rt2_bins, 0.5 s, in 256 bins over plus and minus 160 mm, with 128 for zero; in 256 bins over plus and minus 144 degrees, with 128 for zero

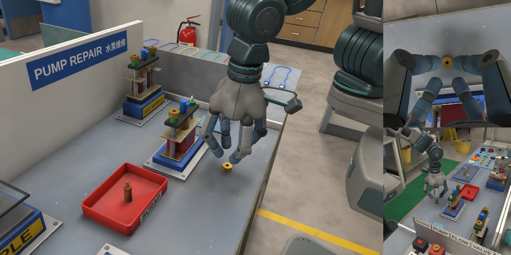R 385 252 59, 0 0 -100, 65 76 0, 28, tips 0 -24 158, 23 0 158, 0 24 157, -24 0 157. Camera 186 699 408, 47 -70 -54, -80 -60 7

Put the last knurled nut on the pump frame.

0 128 128 125 128 128 133 210 128 128 128 128 128 128 128 128 128 128 128 128
